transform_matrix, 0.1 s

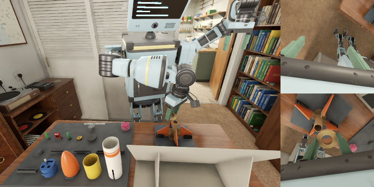R 469 -28 160, -17 -9 -98, 49 -87 0, 46. L 317 392 421, 0 0 -100, 0 -100 0, 110. Base. Camera 910 -275 521, -87 20 -45, 23 97 -2
right matrix: 0.856 0.489 -0.166 0.469 0.481 -0.872 -0.090 -0.028 -0.189 -0.003 -0.982 0.160; gripper: 0.046
left matrix: 1.000 0.000 0.000 0.317 0.000 -1.000 0.001 0.392 0.000 -0.001 -1.000 0.421; gripper: 0.110
base: 0.000 0.000 0.000

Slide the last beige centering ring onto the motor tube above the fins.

right matrix: 0.864 0.473 -0.171 0.472 0.465 -0.881 -0.088 -0.003 -0.192 -0.004 -0.981 0.148; gripper: 0.038
left matrix: 1.000 0.000 0.000 0.316 0.000 -1.000 0.000 0.392 0.000 0.000 -1.000 0.421
